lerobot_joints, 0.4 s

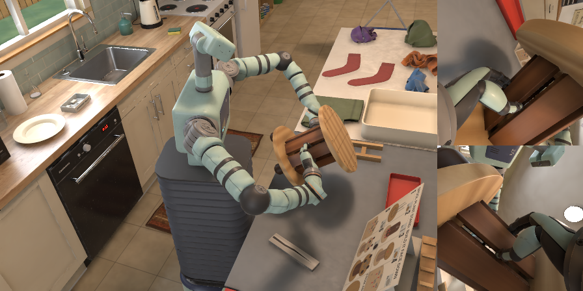R joints 63 62 -83 98 6 66 -3, 426 -66 239, 23 91 -33, -45 40 79, 40, tips 12 10 104, 18 62 105, 4 63 105. L joints 73 59 -102 94 -142 -44 22, 460 69 191, -22 -92 32, -45 39 80, 39, tips 11 -16 104, 17 -68 105, 3 -68 105. Torso joints 295. Base. Camera 414 -1307 1234, -21 77 -60, 98 19 -11
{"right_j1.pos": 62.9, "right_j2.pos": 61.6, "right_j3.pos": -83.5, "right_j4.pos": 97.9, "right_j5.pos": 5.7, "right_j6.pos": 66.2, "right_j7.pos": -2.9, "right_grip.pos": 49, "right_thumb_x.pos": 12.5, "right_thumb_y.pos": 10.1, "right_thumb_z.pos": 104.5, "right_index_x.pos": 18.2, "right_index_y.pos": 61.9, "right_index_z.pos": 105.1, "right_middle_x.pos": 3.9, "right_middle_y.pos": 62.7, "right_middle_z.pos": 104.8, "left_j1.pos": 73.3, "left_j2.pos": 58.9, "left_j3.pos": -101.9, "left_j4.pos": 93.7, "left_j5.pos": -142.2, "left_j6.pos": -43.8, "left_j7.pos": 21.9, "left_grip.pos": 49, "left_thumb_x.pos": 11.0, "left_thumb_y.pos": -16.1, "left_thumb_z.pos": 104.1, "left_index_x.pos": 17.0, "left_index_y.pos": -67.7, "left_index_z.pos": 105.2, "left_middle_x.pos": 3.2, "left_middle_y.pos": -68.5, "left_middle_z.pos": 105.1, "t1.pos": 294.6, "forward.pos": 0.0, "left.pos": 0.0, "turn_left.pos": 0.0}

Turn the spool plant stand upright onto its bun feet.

{"right_j1.pos": 61.0, "right_j2.pos": 62.4, "right_j3.pos": -80.8, "right_j4.pos": 99.9, "right_j5.pos": -1.7, "right_j6.pos": 65.3, "right_j7.pos": -18.5, "right_grip.pos": 30, "right_thumb_x.pos": 16.7, "right_thumb_y.pos": 51.6, "right_thumb_z.pos": 90.3, "right_index_x.pos": 17.1, "right_index_y.pos": 40.4, "right_index_z.pos": 98.8, "right_middle_x.pos": 3.6, "right_middle_y.pos": 52.8, "right_middle_z.pos": 101.8, "left_j1.pos": 69.1, "left_j2.pos": 58.8, "left_j3.pos": -95.1, "left_j4.pos": 93.2, "left_j5.pos": -141.4, "left_j6.pos": -41.5, "left_j7.pos": -1.0, "left_grip.pos": 30, "left_thumb_x.pos": 15.9, "left_thumb_y.pos": -52.5, "left_thumb_z.pos": 89.5, "left_index_x.pos": 16.9, "left_index_y.pos": -39.8, "left_index_z.pos": 97.5, "left_middle_x.pos": 3.4, "left_middle_y.pos": -51.3, "left_middle_z.pos": 101.3, "t1.pos": 294.8, "forward.pos": 0.0, "left.pos": -0.1, "turn_left.pos": 0.0}
